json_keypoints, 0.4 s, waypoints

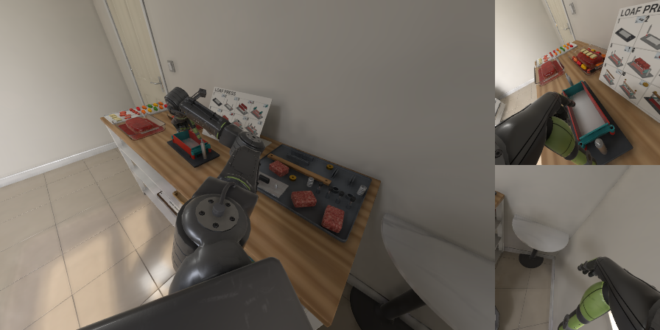R 279 -285 366, 0 0 -100, 100 0 0, 96, tips 15 -12 123, 21 106 124, 4 106 125, -13 107 122, -28 104 102. L 39 831 152, 26 11 -96, 37 -93 -1, 72, tips 15 12 123, 15 -106 124, 6 -43 75, -10 -40 66, -21 -39 59. Base. Head 71 37. Camera 48 84 498, 26 75 -61, 94 -33 0
{"right": {"points": [279.6, -284.5, 485.6, 221.5, -284.8, 365.6, 337.5, -284.8, 365.5], "thumb": [15.0, -12.0, 123.1], "index": [21.1, 105.6, 124.2], "middle": [4.0, 106.3, 125.3], "ring": [-12.5, 106.7, 121.6], "little": [-28.1, 104.4, 102.2]}, "left": {"points": [8.5, 816.9, 267.6, 56.5, 788.2, 152.0, 22.3, 873.0, 152.9], "thumb": [14.7, 11.9, 123.0], "index": [15.4, -105.9, 123.6], "middle": [6.0, -43.2, 75.0], "ring": [-10.1, -40.2, 65.6], "little": [-21.5, -39.0, 59.3]}, "base": [0.0, 0.0, 0.000], "head": [1.237, 0.649]}

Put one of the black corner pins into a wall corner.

{"right": {"points": [279.6, -284.7, 485.6, 221.3, -284.8, 365.7, 337.3, -284.8, 365.5], "thumb": [14.9, -12.0, 123.1]}, "left": {"points": [8.4, 817.0, 317.3, 56.5, 788.2, 201.7, 22.2, 873.1, 202.6], "thumb": [14.7, 12.2, 122.9], "index": [15.3, -105.9, 123.7], "middle": [5.8, -43.1, 74.9], "ring": [-10.1, -40.3, 65.8], "little": [-21.1, -39.0, 59.3]}}
